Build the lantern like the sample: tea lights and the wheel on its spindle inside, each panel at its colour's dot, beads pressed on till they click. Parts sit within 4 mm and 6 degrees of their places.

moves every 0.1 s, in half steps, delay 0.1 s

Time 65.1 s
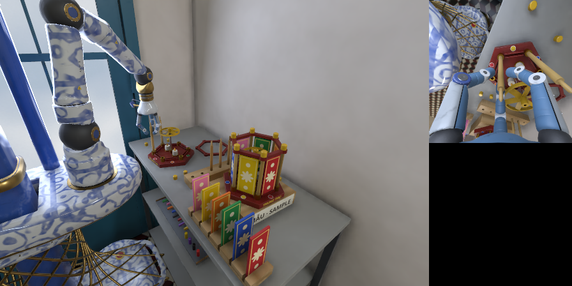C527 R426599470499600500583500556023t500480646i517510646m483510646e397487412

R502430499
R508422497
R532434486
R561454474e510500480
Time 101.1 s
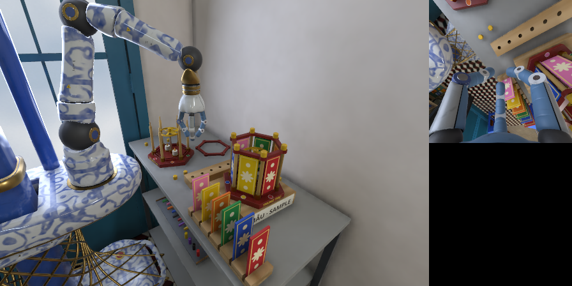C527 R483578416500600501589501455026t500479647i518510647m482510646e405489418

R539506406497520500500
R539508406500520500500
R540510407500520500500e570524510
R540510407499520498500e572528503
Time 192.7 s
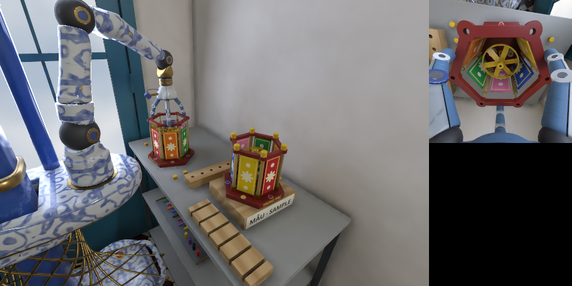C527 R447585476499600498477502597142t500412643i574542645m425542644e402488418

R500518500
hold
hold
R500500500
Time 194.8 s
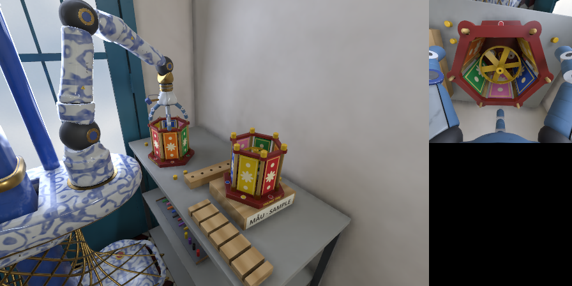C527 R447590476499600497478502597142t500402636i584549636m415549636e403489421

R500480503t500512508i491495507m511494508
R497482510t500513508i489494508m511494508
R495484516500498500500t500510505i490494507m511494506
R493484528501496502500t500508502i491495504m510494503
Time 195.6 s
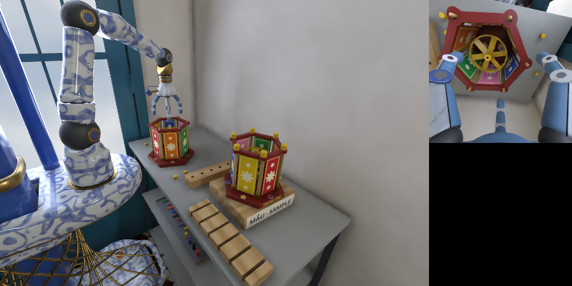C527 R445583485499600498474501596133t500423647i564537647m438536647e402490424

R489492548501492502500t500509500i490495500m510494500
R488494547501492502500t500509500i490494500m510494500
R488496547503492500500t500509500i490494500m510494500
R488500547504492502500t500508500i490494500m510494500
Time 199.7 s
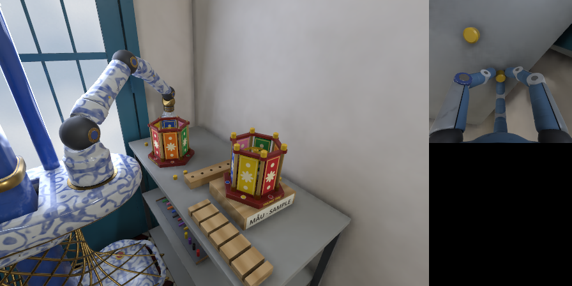C527 R432632535494600507442491581020t500482647i515508647m484509647e410523469

Rt500502499i496498498m503498499
Rt500505497i492496495m507496496
R500496500t500508495i488493492m511494493
R502478499t500509495m512494493
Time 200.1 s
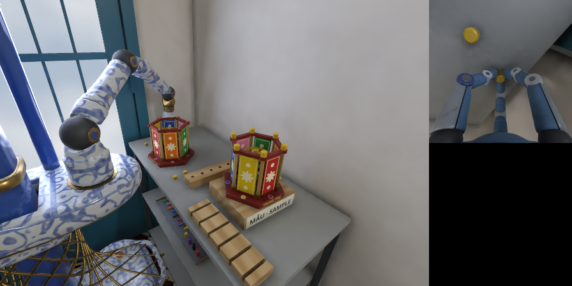C527 R432632535494600507442490581014t500485646i512507646m486508647e410523468

R502456493499504498500i489494494m511494494
R510434477497516500500t500508496
R518420464496526501500
R524416455494530499500
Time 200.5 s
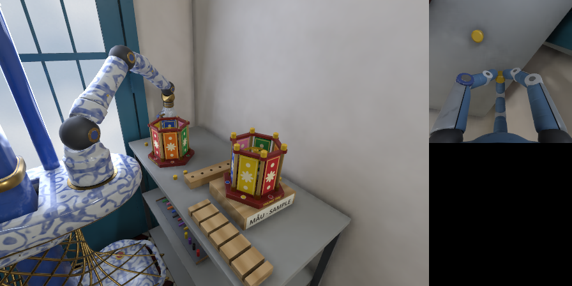C527 R433623533495600507446491584013t500486646i512506646m487507646e409518465

R524416452494532499500
R524416449494534499500e483456458
R528418447494534499500e483460458
R528420447494534499500
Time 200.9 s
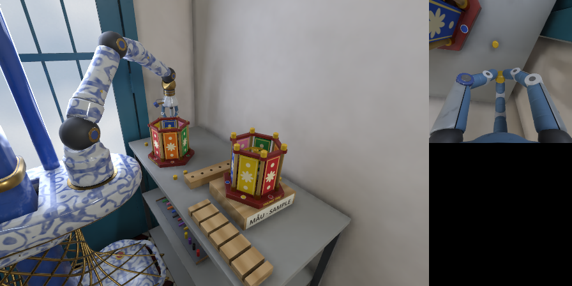C527 R438606524496600505465494594013t500486646i512506646m487507646e406507455

R528422444494534499500
R530426440494532499500
R533432438494532499500
R535448434494532499500
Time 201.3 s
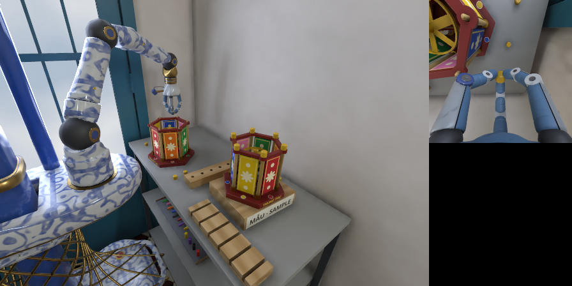C527 R445587511498600503493497600013t500486646i512506646m487507646e404499444

R534470435496530498500
R524496452497522500500
R512514473497512500500
R507514490497506500500
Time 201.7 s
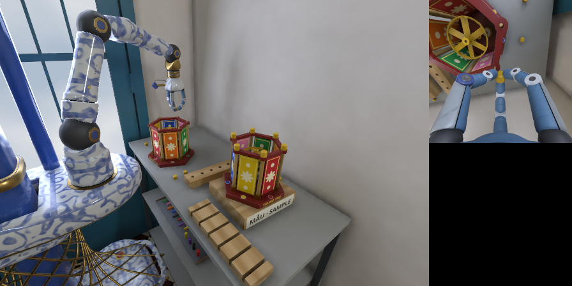C527 R452580498499600501514499599013t500486646i512506646m487507646e404494436

Ri490494495m511494494
hold
R500500500
R500502500
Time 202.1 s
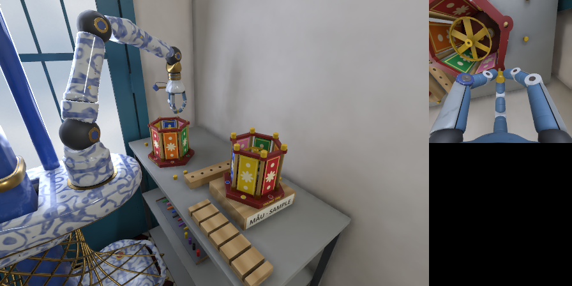C527 R453582496499600500517500599013t500486646i512506646m487507646e404494436

R500508500
R502514499
R500518497
R499518498
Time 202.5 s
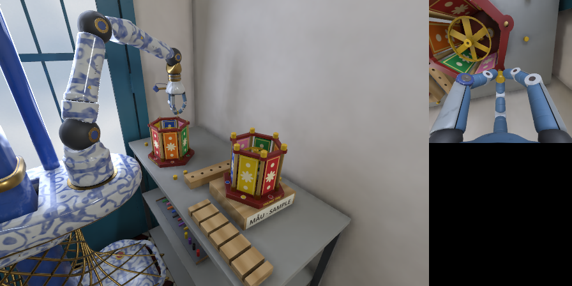C527 R453583496499600500517500599013t500486646i512506646m487507646e405495436

R500510500
hold
hold
R500502500t500506497i492496496m508496496
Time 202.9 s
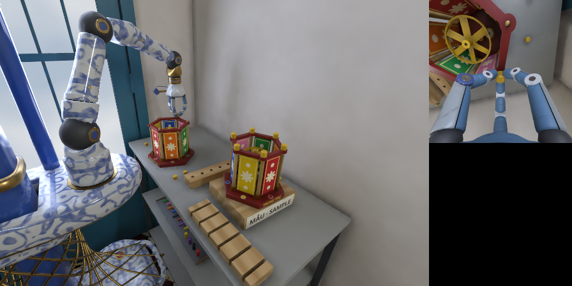C527 R453586496499600500517500599013t500486646i512506646m487507646e405495437

R500506500t500502499i497498499m503498499
Rt500499500i501500500m499500500
Rt500499500i501501500m499501500
Rt500498500i501501500m499501500
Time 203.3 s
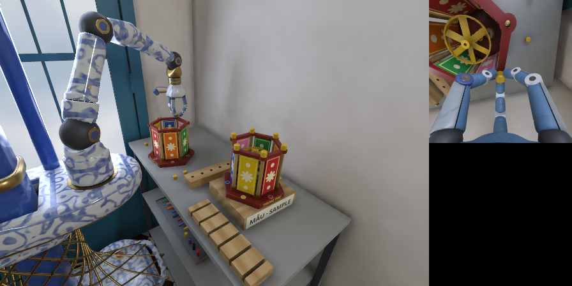C527 R453587496499600500517500599015t500484646i513507646m486508646e405495437

Rt500498500i502501500m498501500
Rt500497500i503502500m497502500
Ri504502500
Rt500497500i503502500
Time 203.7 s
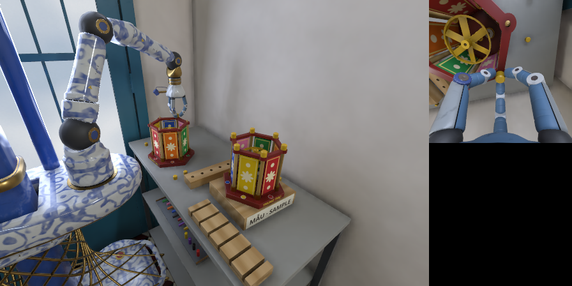C527 R453587496499600500517500599021t500481646i516508646m483509646e405495437

R500496500i502502500
R502480499
R498464501t500499500i501501500m499501500
R486462511
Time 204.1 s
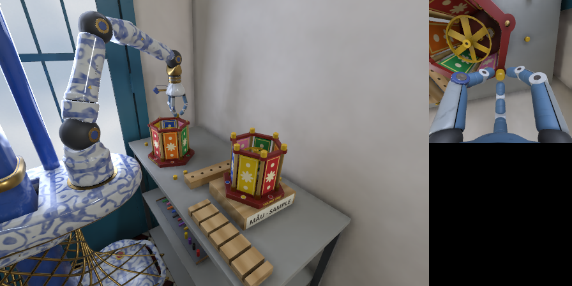C527 R453584496499600500517500599026t500479646i518510646m482510646e405495436

R470474523500498500500
R456502541500496500500
R448532554500494500500e483516538
R453556558500494500500
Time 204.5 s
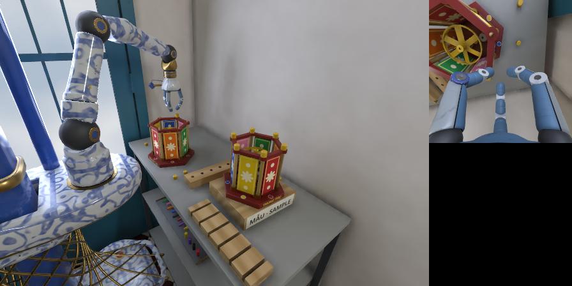C527 R445581503499600500515500599027t500479646i519511646m481511646e403495437

R462568553
R471580542500496500500
R477586532
R482590523503496500500
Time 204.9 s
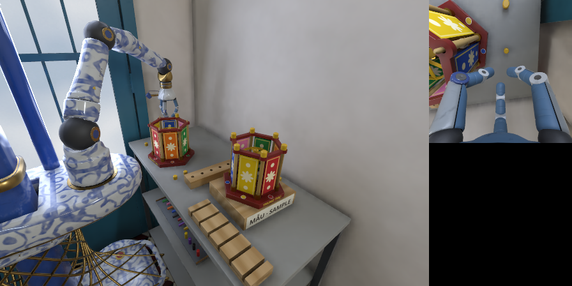C527 R437598513500600499512501599027t500479646i519511646m481511646e401501448

R486592515503496500500
R491588504
R493580500502498499500
R496558498
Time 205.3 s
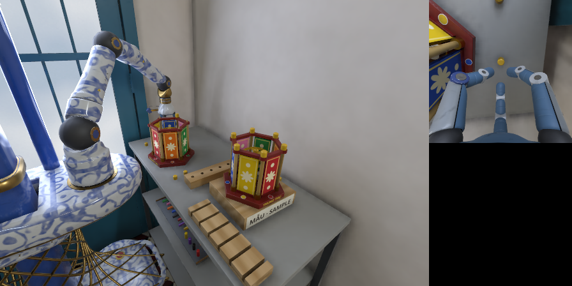C527 R435618516500600500510501600027t500479646i519511646m481511646e402508457

R498538497
R500518497
hold
hold
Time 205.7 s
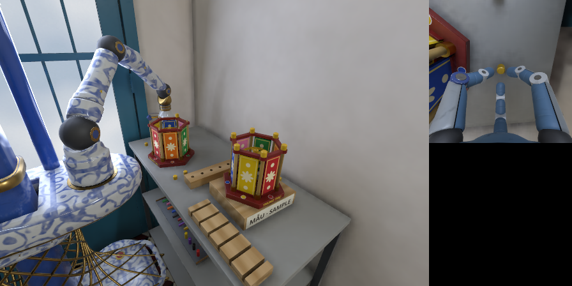C527 R434625516500600500509500600027t500479646i519511646m481511646e403511460

hold
hold
R498514501
R498526501
R498528501
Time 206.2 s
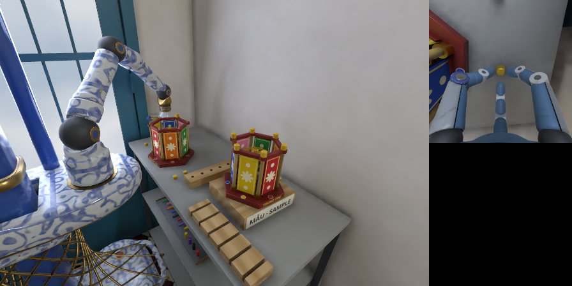C527 R434626516500600500509500600027t500479646i519511646m481511646e403512461

R497524500t500501500i498499500m501499500e498514511
R500514500t500503500i496498500m503498500e496510508
R500506500e498504504
Rt500503500i496498500m503498500
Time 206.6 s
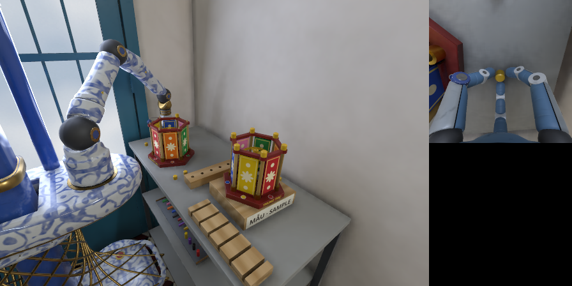C527 R434631516500600500509500600023t500480646i516509646m483510646e403515463

Rt500503500i496498500m503498500
Rt500503500i496498500m503498500
Rt500503500m504498500
R500496500500498500500t500500501i499499500m501500500
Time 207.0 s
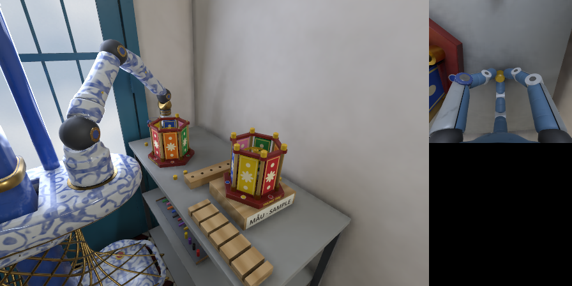C527 R434631516500600500509500600016t500484646i513508647m486508646e403515463

R500476500t500503499i495497497m505497498
R500450500500494500500t500507497i490494494m509495495
R499422498500484500500t500509495i488493493m512493493
R498404497500474500500
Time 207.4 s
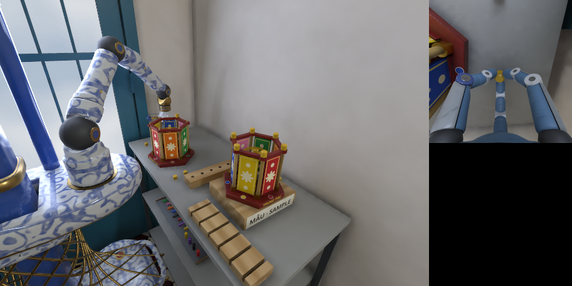C527 R434624516500600500505500600013t500484646i511506646m487507646e402512461

R496398491500468500500
R495396484498466501500m510494494
R497398472498466501500i489495494
R497402462498466501500
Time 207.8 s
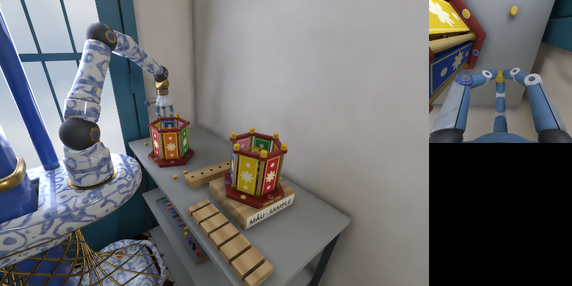C527 R433604514500600501484499599013t500485646i511506646m487507646e402502449

R496408451497464500500
R496418441499464498500
R497438430500466500500
R500464427498468501500
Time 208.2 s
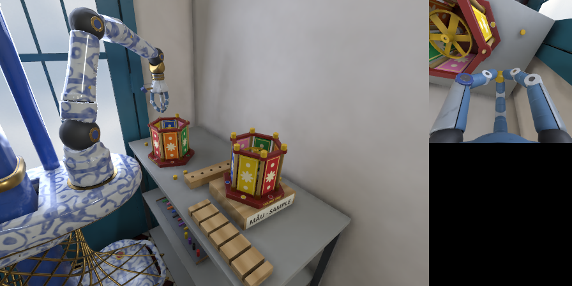C527 R432582502500600501455499589013t500485646i511506646m487507646e400493433

R501496444497476502500
R500518467498486501500
R499516486497492500500
hold
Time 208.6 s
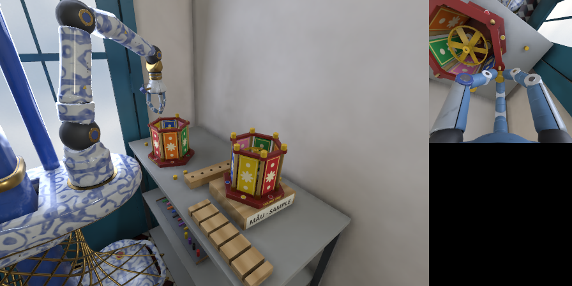C527 R432581491499600501441499581013t500485646i511506646m487507646e399489422

R500500500500500500500
hold
hold
R500508500
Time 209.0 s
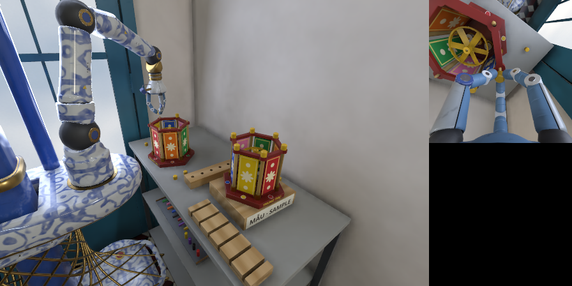C527 R432581491499600501441499581013t500485646i511506646m487507646e399489422

R499516498
R499520498
R500518500
hold
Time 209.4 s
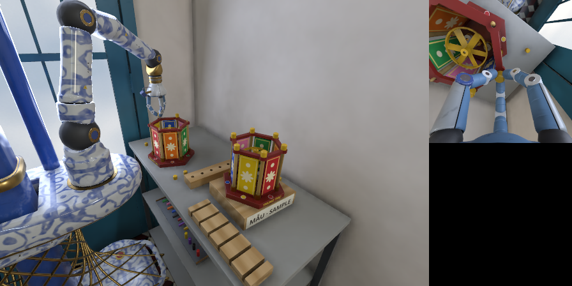C527 R432585491499600500441499581013t500485646i511506646m487507646e400489423

Ri490495495m510493494
hold
R500500500
Rt500506497i493496496m508495496
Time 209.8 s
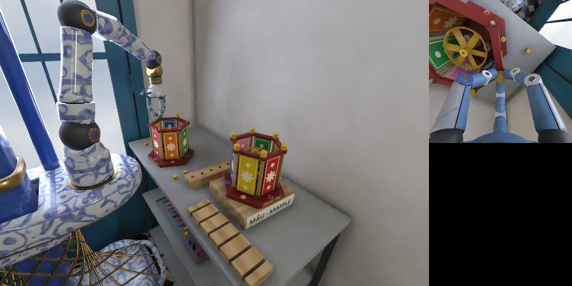C527 R432586491499600500441499581013t500485646i511506646m487507646e400489424

R500502500t500502499i497499499m503498499
R500506500t500499500i501500500m499500500
Rt500499500i501501500m499501500
Rt500498500i502501500m499501500
Rt500498500i502501500m498501500
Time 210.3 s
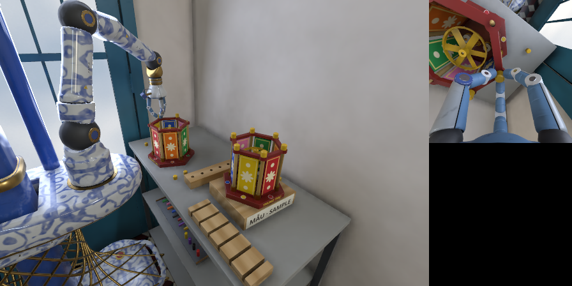C527 R432586491499600500441499581016t500483646i512507646m486508646e400490424

Rt500497500i502501500m497501500
Rt500498500i504502500m497501500
Ri504502500m498502500
Rt500499500i503502500
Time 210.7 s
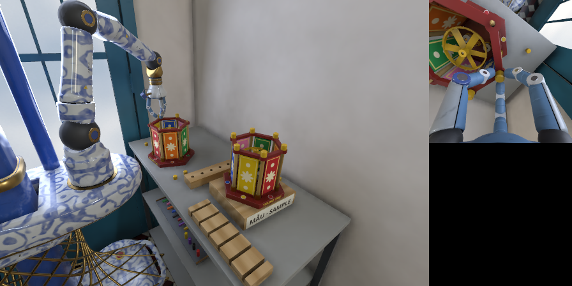C527 R432586491499600500441499581021t500480646i514508646m484509646e400490424

R500496500m499501500
R500476500t500499501i501501501
R494458499500502500500t500499501i501501501
R470464497500510500500
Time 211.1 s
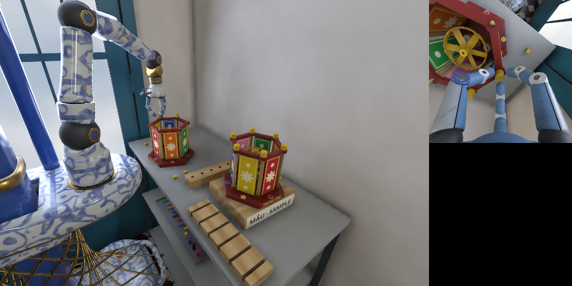C527 R432585491499600500441499581025t500479646i518510646m482510646e400489423

R446486498500518500500i501500500
R434526505500526500500
R434562515500532500500
R444586522498532501500e486512548
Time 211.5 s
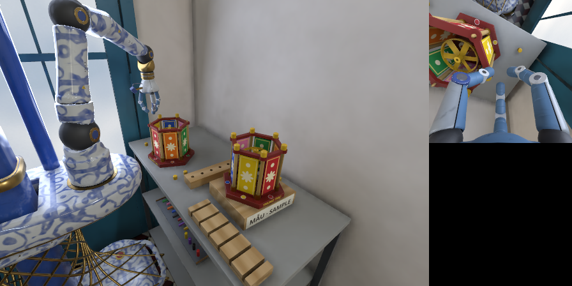C527 R422582491500600501452499588027t500478647i519511647m482511646e397488419

R459594526500530503500
R469598528501528502500
R474600529502524499500
R476598525502520499500
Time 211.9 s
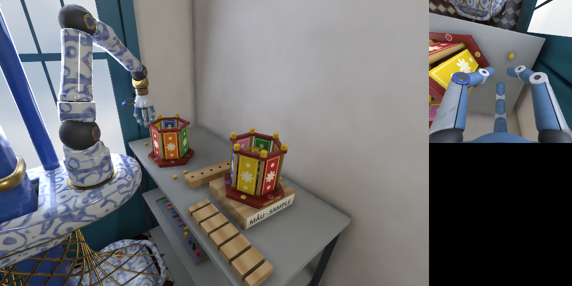C527 R412600495499600500472500596027t500478647i519511647m482511646e395492433

R480592523501516502500
R485570516501510502500
R488546511503506500500
R494522505503504500500
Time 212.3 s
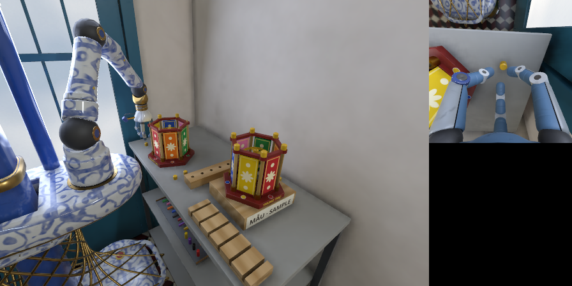C527 R408620501500600499486501599027t500478647i519511647m482511646e394500447

hold
hold
hold
R500514500
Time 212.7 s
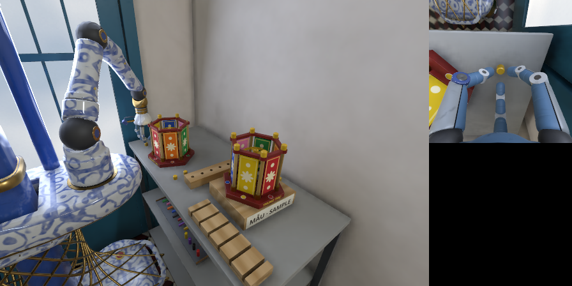C527 R406625502500600500488500599027t500478647i519511647m482511646e393501449

R501528502
R501528502
R500522500t500503500i497499500m502499500
R499514498t500506500i495498500m504498501
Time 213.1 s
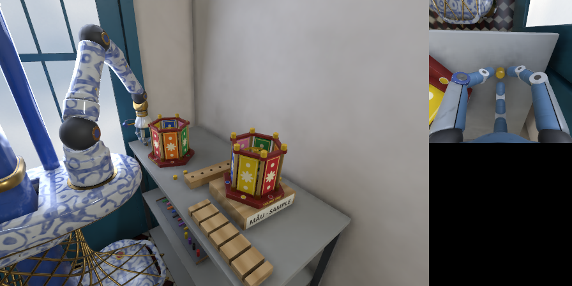C527 R406629502500600500488500599027t500478647i519511647m482511646e394503452

R500506500i495497500
Rt500506500i495497500m504497500
R500500500t500502499i497498499m503498499
Rt500505497i493496496m507496496
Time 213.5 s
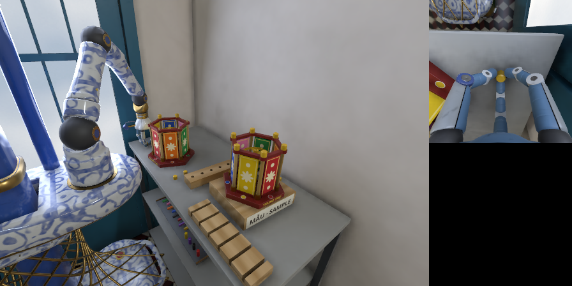C527 R406631502500600500488500599017t500485647i514508647m485509647e394504453

Rt500508496i489494494m512494494
R500496500t500510495i488493493m513493493
R502478499t500509496
R502458496i489494494
